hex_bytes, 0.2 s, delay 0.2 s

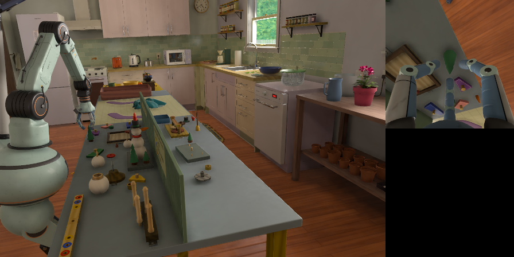R -633 461 1621, 0 100 0, -70 0 71, 44, tips 0 -30 147, 26 15 147, -26 15 147. Base. Camera 554, -1 30 96, 100 5 0

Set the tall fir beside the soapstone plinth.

800800916800800800B0B800800800800800800800800800800800800
